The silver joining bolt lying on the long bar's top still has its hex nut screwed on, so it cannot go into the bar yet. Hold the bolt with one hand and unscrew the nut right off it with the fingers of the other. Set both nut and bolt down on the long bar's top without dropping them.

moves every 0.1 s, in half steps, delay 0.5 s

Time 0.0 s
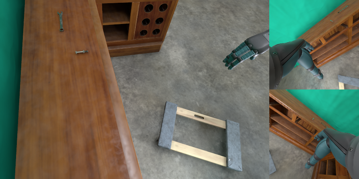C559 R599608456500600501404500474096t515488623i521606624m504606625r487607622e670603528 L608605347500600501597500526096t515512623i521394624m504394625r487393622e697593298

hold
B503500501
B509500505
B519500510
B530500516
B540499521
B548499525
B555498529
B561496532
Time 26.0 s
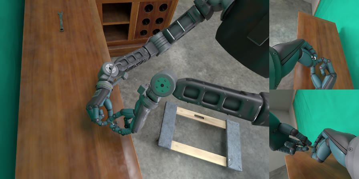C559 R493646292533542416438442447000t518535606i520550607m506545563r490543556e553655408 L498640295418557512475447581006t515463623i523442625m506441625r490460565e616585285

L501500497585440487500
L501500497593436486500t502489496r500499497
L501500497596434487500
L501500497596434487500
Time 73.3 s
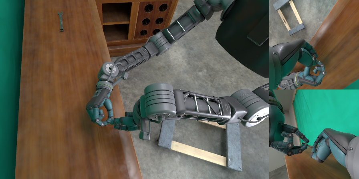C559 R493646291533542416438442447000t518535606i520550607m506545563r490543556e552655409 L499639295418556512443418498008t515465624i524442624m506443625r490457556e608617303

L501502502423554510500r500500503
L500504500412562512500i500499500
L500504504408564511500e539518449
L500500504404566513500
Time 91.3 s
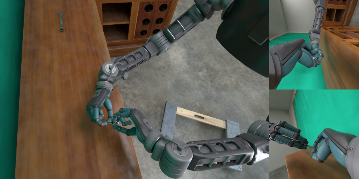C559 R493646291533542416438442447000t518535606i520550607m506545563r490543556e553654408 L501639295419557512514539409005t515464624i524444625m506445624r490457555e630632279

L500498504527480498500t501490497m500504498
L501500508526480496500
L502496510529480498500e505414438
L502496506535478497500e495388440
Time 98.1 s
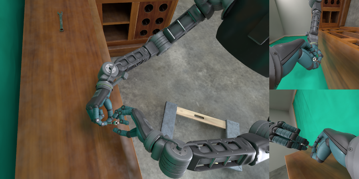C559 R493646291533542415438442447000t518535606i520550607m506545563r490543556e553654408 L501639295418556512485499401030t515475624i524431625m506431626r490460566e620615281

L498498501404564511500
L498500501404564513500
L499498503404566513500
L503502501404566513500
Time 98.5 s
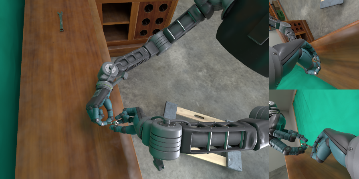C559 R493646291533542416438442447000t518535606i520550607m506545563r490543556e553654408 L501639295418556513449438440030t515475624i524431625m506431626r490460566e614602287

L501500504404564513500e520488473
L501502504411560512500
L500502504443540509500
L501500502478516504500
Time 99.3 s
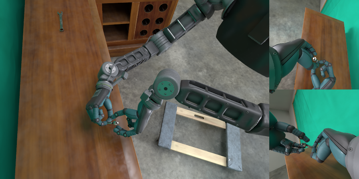C559 R493646292533542416438442447000t518535606i520550607m506545563r490543556e553654408 L501639295419557512475447581030t515475624i524431625m506431626r490460566e618594280

L499502498504496499500m500508500
L500500500504496500500t500497500m500506499
L500500500504496500500t500497500
L500500500t500498499i500502499
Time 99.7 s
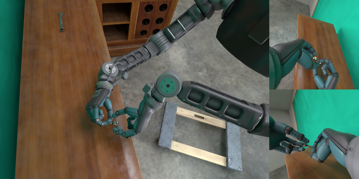C559 R493646292533542416438442447000t518535606i520550607m506545563r490543556e553654408 L501639295418556512478450584029t515475624i524431625m506431626r490460566e619594279

L500500500504498499500t501493498i499504499m500503499r500500497
L500498500508496499500t501492497i499505498m500504498
L499498498525484497500t501491497i499506498m500505498r500500497
L499498498545468494500i499506498r500500497
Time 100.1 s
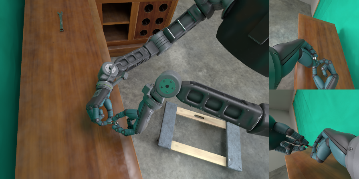C559 R493646292533542416438442447000t518535606i520550607m506545563r490543556e553654408 L501639295418556512476448582010t515467624i524442626m506442625r490460566e618594280

L499500498569452489500i499506498r500500497
L499500498587442487500t501490497m499505498r500500497
L500500496596436487500t501489497i498506498r500500497
L501500497596434487500
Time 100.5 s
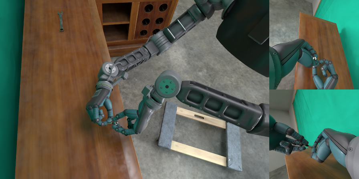C559 R493646292533542416438442447000t518535606i520550607m506545563r490543556e553654408 L501639295418556512474445580007t515465624i524443625m506443625r490459564e618594280

L501500497596434487500t500489497i499507498m500505498r500499497
L502500499596434487500m500506498
L502502499596434487500
L502500499596434487500i498506498r500499499
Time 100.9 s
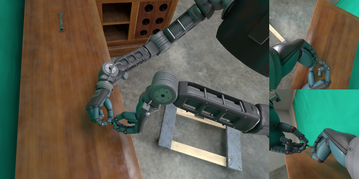C559 R493646292533542416438442447000t518535606i520550607m506545563r490543556e553654408 L500639295418557512448419529005t516464623i524444625m506444624r490459560e614598285

L502502499596436487500t500491497i498504498m500504498
L502502499596436487500t500493498i499503499m500503499r500499499
L502502499596434487500t500495498i499503499r500499500
L503502501596434487500m500502499r500500501
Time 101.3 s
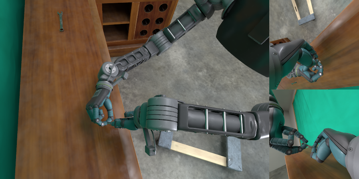C559 R493646291533542416438442447000t518535606i520550607m506545563r490543556e553654408 L501639295418556512445428458004t515464624i524445625m506444625r490459557e613602287

L503502501596434489500t500496499i499503499r500500502
L503502501595432490500t500495499r500501502
L503502503595432490500t500492498i499503499m500504499r500500501
L503500503593436491500r500500499
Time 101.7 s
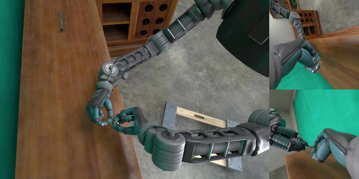C559 R493646291533542416438442447000t518535606i520550607m506545563r490543556e553654408 L501639295419557512473481406005t515464624i524445625m506445625r490458556e618612283

L503500503573452494500t500493498
L501500504548468497500t500494498m500503498
L500498504533476496500t500496499i500503499
L500498504531478497500t500497499i500502499m500502499r500500502e517472461
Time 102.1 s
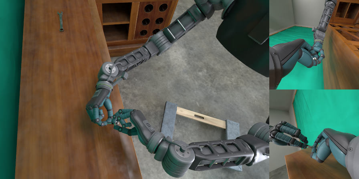C559 R493646291533542416438442447000t518535606i520550607m506545563r490543556e553654408 L501639295419557512525552419006t515465624i524445625m506444625r490458558e634635279

L500498506531478497500r500501502
L502498506533478496500t500496499m500503499r500501502
L501496504539474496500t500494499
L502500499547468495500t501493498i499503499m500504498e487414471
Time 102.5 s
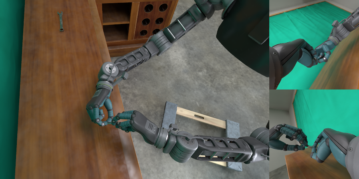C559 R493646292533542416438442447000t518535606i520550607m506545563r490543556e553654408 L501639295418557513547578459005t515465624i523445625m506444625r490458557e640641278

L500504500550466492500r500499499e481438488
L500502500559460491500t501496499i499502500m500503499
L499500503575450489500
L500500504589440486500t500496499r500501501e469506525
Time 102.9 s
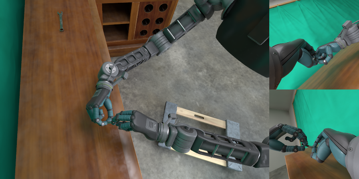C559 R493645292533542415438442447000t517535606i520550607m506545563r490543556e553654409 L501639296418556512555583489006t515465624i524445625m506444625r490458559e641625266

L500500504595434486500t499497499
L499498503595434486500t499498499i500502499m500502499r500501502
L499500503597434485500t499499499i500501499r500500502e450522553
L498498501597434485500m500501499r500500503
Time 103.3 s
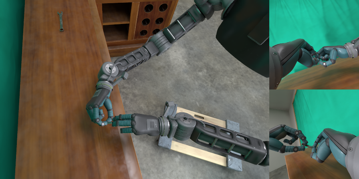C559 R493646291533542416438442447000t518535606i520550607m506545563r490543556e553654408 L501639295418556512556575535006t515465624i524444626m506444625r490458558e638618266

L498498501595434486500t500497499m500502499
L498500501595434486500t501493498i499503499m500503498r500500501e447504563
L500500500596434487500t501489497i499505499m500506498r500500498
L499498498596434487500t501488496i498506498m500506497e453478552
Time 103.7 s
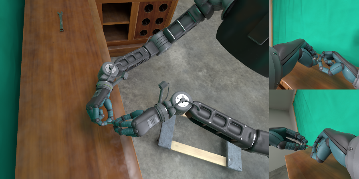C559 R493646291533542416438442447000t518535606i520550607m506545563r490543556e553654408 L501639295418556512531526591006t515465624i524445626m506444625r490459559e629622274

L499500498595434486500t501489497m500506497r500500497e462448529
L499498498587440487500t501491497r500499497e473438512
L500496496569452491500t501491498m500504498e478468517
L499496498553464493500t500492498i499504499r500499498e478508545
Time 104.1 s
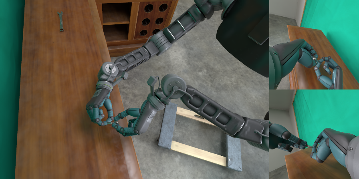C559 R493646292533542416438442447000t518535606i520550607m506545563r490543556e553654409 L500639296418556512486460590006t515465624i524444625m506444625r490459562e619623286

L500498500547468493500r500499498e472524566
L502502499542470493500t500494498m500503499e473520570
L501504497525482497500t500495499i500503499r499500500
L501502497508492499500t500497499m500502499r500501502
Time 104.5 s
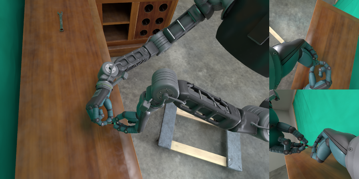C559 R493646292533542416438442447000t518535606i520550607m506545563r490543556e553654408 L500639295418556512453423542005t515464624i523445625m506445625r490458559e614615290

Lt500498499i500502499r500501503
Lm500501499r500501504
Lt500498500i499501500m500501500r500501502
L500500500498502501500t500499500i499500500m500501500r500500499
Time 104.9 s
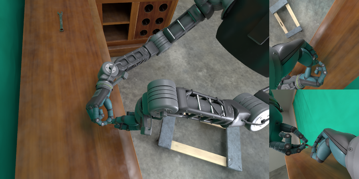C559 R493646292533542416438442447000t518535606i520550607m506545563r490543556e553654409 L500638295418556513443418501005t515465624i524444626m506445625r490457556e609618301

L500500500496504501500t500501500i500499500m500499500r500499497
Lt500503500i500497500m500497500
L499500498496502500500t500505500i500493500m500493500r500500499
Rt503518491 L499500498496502500500t500511500i501485499m500485500r500501504e505496490
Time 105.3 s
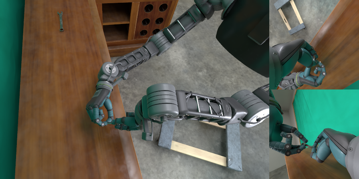C559 R493646291533542416438442447000t518535606i520550607m506545563r490543556e553654408 L501638295418556512443418496006t515466624i524445625m506445625r490458560e608618303

L500498500490506502500t500507500i500489500m500488500r500502506e506498483
L500498500474518504500i500494500m500494500r500502506e513500472
L499498503453534507500r500501505e519502461
L501500502431548509500e528500444
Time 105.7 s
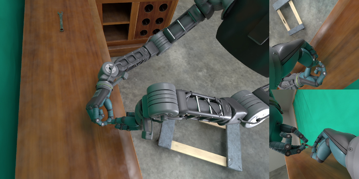C559 R493646292533542416438442447000t518535606i520550607m506545563r490543556e553654408 L501638295418556512443418498009t515467624i524443626m506443625r490458557e609618303

L501502502416558510500
L501502502408564511500
L500504504406566512500
L501500504404566513500
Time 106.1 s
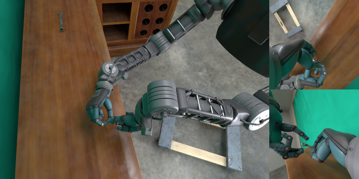C559 R493646291533542416438442447000t518535606i520550607m506545563r490543556e553654408 L500638295418556512444417509031t515476624i524430625m506430625r490460563e610618300

L501500502404566513500e548500439
L501500502405566514500
L501500502407566514500
L503502503406566512500e550480445
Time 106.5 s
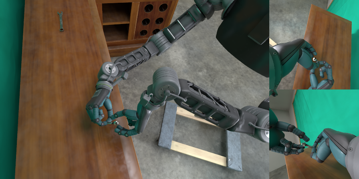C559 R493646292533542416438442447000t518535606i520550607m506545563r490543556e553654408 L500638295418557512470442576030t515476624i524431625m506431625r490460565e618621287

L501500502404566513500
L500500500405566514500
L500498500407566514500e538478464
L502498499413562513500
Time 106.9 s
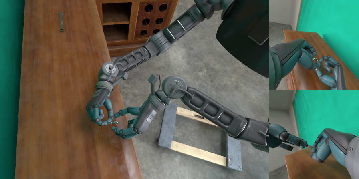C559 R493646292533542416438442447000t518535606i520550607m506545563r490543556e553654408 L500639296418556511516504599030t515476624i524431625m506431625r490460565e628620275

L499496498421558513500e533532490
L499500498433548508500e531576508
L499500498445538508500
L499498496455530506500
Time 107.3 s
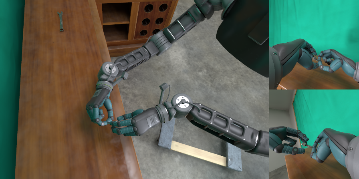C559 R493646291533542416438442447000t518535606i520550607m506545563r490543556e553654408 L501639296418557511552563558030t515476624i524431625m506431625r490460565e636616266

L499500492461526504500e500594558
L501502491462526506500e491570555
L500502496446538510500
L499500498423552510500
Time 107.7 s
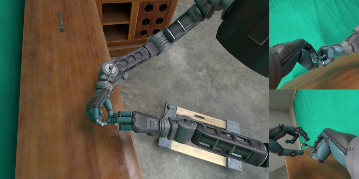C559 R493646291533542416438442447000t518535606i520550607m506545563r490543556e553654409 L501639297419557512557582495030t515476624i524431625m506431625r490460565e641626267

L497496499408564511500
L499494496404566513500
L499498498404568513500
L499498498404566511500
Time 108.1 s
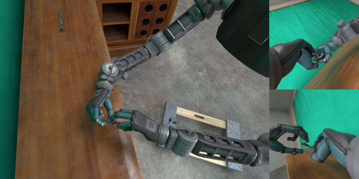C559 R493646292533542416438442447000t518535606i520550607m506545563r490543556e553654408 L501639296418557512549578461030t515476624i524431625m506431625r490460565e640640277

L497498499402566511500
L497496499402566511500
L499498498404566511500
L499498498404566511500
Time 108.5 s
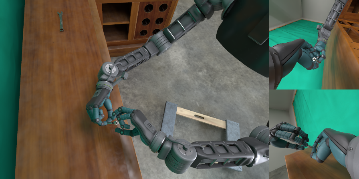C559 R493646291533542416438442447000t518535606i520550607m506545563r490543556e553654408 L501639295418556511519545413030t515476624i524431625m506431625r490460565e631631278

L499500498402566511500
L498498501402566513500
L498498501404564513500
L499498503404564513500
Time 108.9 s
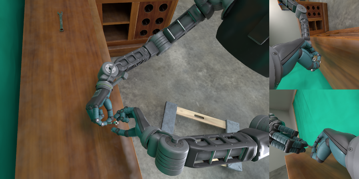C559 R493646291533542415438442447000t518535606i520550607m506545563r490543556e553654408 L501639295418556512472479406030t515476624i524431625m506431625r490460565e619612282

L501500502404564513500
L501502502404564513500
L501500502404566513500e518488474
L500500504406564512500
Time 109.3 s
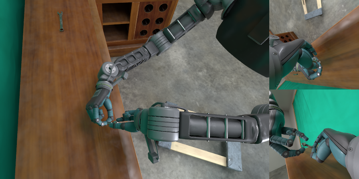C559 R493646292533542416438442447000t518535606i520550607m506545563r490543556e553654408 L501638294418556513443423471030t515476624i524431625m506431625r490460565e614599286

L501502504433546510500
L501500504468522506500
hold
hold
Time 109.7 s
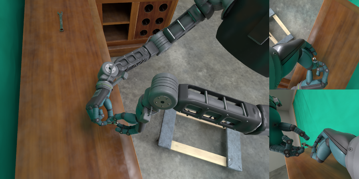C559 R493646292533542416438442447000t518535606i520550607m506545563r490543556e553654408 L501638294418556512456425550030t515476624i524431625m506431625r490460566e617595282

L498500501502498499500t500497500i500502500m500502500
L500502500504498499500t500487500i500512500m500511500
L500500500504496500500t500488500m500512500
L499500498504496500500t501496499i499502499m500502499
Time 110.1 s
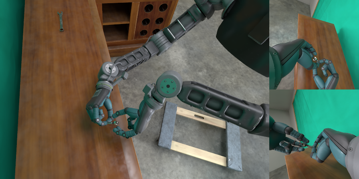C559 R493646292533542416438442447000t518535606i520550607m506545563r490543556e553654408 L501638295418556512478451584030t515476624i524431625m506431625r490460565e619593279

L499500498504496499500t500497500i499503500m500503500
L500500500504498499500t501496498i499503499m500502499
L500500500504498500500t501490497i499508498m500506498r500499498
L500500500508496499500t501486495i499508497m500506497r500500497
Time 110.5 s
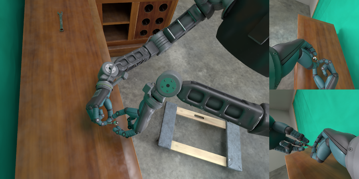C559 R493646292533542416438442447000t518535606i520550607m506545563r490543556e553654408 L501639295419557512477449583017t515469625i524437626m506437625r490460565e619594279

L499500498525484497500i499507498r500500497
L499498498547468493500r500500497
L499498496569452491500r500500497
L499498498585442487500
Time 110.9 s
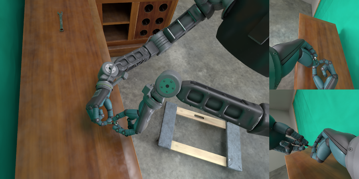C559 R493646292533542416438442447000t518535606i520550607m506545563r490543556e553654408 L501638295418556512475447581008t515465624i523441625m506442625r490460565e618594280

L501500497593436486500r500499497
L502500499597434485500
L501500497598434487500
L502502499596434487500r500499498
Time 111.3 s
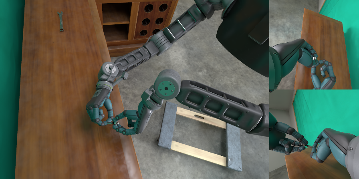C559 R493646291533542416438442447000t518535606i520550607m506545563r490543556e553654408 L501638295418556512466435568005t515463623i524443625m506443624r490460562e617595281

L502502499594434488500
L502500499596436487500
L502502499596436487500
L502502499596434487500
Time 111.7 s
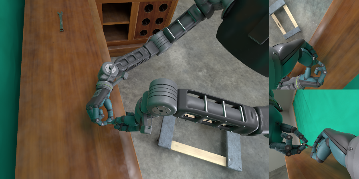C559 R493646291533542416438442447000t518535606i520550607m506545563r490543556e553654408 L501638295418557512442419488005t515463623i524443625m506443624r490459558e613600287

L503502501594434488500
L504500500595434490500
L503500503595434490500
L503502503596434489500
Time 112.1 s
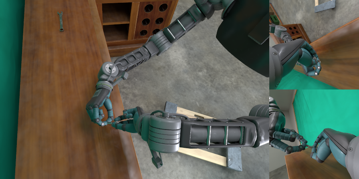C559 R493646292533542416438442447000t518535606i520550607m506545563r490543556e553654408 L501639295419557512459458419005t515463623i524443625m506443624r490458557e616608285

L501500504596434489500
L503500503593436491500
L504498505571450495500
L504498505548466497500
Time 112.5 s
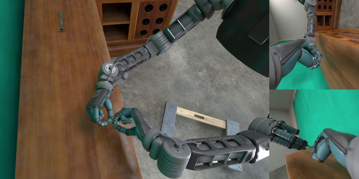C559 R493646291533542416438442447000t518535606i520550607m506545563r490543556e553654408 L501639295419557512502523403005t515463623i524443625m506443624r490458557e627626279

L500496504533476498500
L500496506531478497500e515468460
L499496509531478497500
L502496506533476498500e502402437
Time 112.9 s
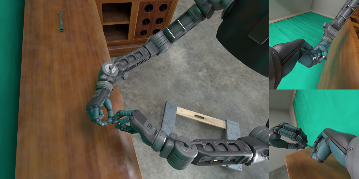C559 R493646292533542416438442447000t518535606i520550607m506545563r490543556e553654408 L501639295419557513543573447005t515463623i524443625m506442624r490458557e639640278

L503498503539474496500
L503502501545470494500
L503502501547468493500
L501502502552462491500e485476501
